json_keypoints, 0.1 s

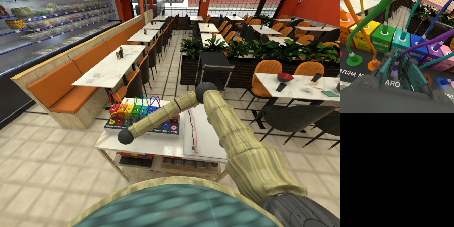R 728 89 1036, 86 -26 -44, -29 -96 0, 14. Base. Head -11 46. Camera 130 -16 1690, 68 -14 -72, -19 -98 0
{"arm": {"points": [624.4, 120.0, 1088.6, 732.4, 105.1, 1035.7, 722.7, 72.9, 1035.7]}, "base": [0.0, 0.0, 0.000], "head": [-0.196, 0.801]}

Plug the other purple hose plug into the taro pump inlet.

{"arm": {"points": [633.7, 116.7, 1085.0, 739.4, 94.6, 1031.9, 733.5, 75.5, 1031.8]}, "base": [0.1, 0.0, 0.000]}
